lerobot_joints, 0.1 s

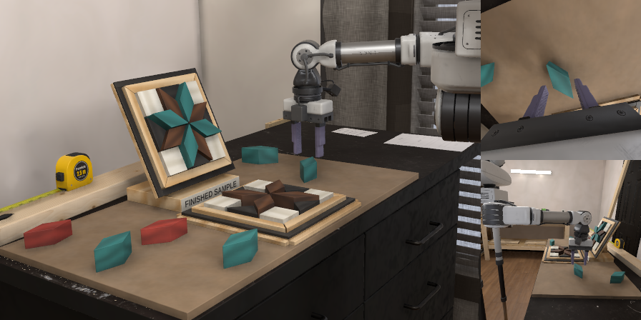R joints 78 100 -90 102 -81 88 -63, 689 -232 82, 0 -1 -100, -100 7 0, 52. Torso joints 688. Base. Camera -95 1076 460, 58 -77 -25, -80 -59 -4
{"j1.pos": 78.4, "j2.pos": 99.7, "j3.pos": -90.4, "j4.pos": 102.0, "j5.pos": -80.9, "j6.pos": 88.0, "j7.pos": -62.6, "grip.pos": 47, "t1.pos": 688.1, "forward.pos": 0.0, "left.pos": 0.0, "turn_left.pos": 0.0}

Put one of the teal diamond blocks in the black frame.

{"j1.pos": 78.4, "j2.pos": 99.5, "j3.pos": -90.7, "j4.pos": 102.1, "j5.pos": -81.3, "j6.pos": 87.8, "j7.pos": -62.4, "grip.pos": 47, "t1.pos": 688.1, "forward.pos": 0.0, "left.pos": 0.0, "turn_left.pos": 0.0}
